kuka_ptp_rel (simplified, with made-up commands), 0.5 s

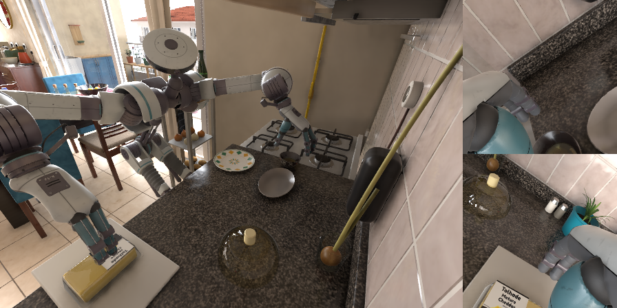R joints 78 111 -37 104 105 -56 2, 577 -674 127, 0 0 -100, 100 -2 0, 97, tips 21 -1 153, 30 117 155, 6 117 155. L joints 137 33 -87 104 66 -85 71, 797 18 95, -1 0 -100, -100 0 1, 113, tips 22 9 153, 30 -124 155, 6 -125 154. Torso joints 276. Camera 978 -771 510, -44 74 -51, 85 53 2

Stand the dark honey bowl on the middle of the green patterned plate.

R: PTP_REL {A1 -0.15, A2 -0.14, A3 -0.20, A4 0.02, A5 -0.19, A6 0.20, A7 0.06}
L: PTP_REL {A1 -1.77, A2 0.12, A3 -1.53, A4 0.17, A5 -2.02, A6 1.81, A7 0.87}
L: GRIP(112.8)
SET_torso({t1 2.5})
